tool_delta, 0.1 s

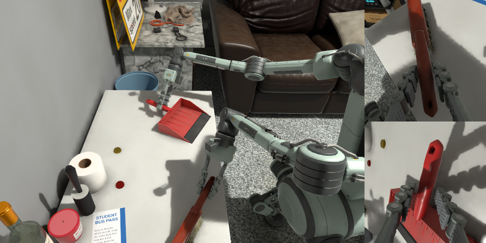R -88 733 930, -32 72 -62, 29 69 66, 37. L 80 715 477, -32 74 -59, -88 0 48, 27. Camera 782, 0 66 75, 100 0 0

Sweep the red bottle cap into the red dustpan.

R500500500500500500463 L500500500500500500474
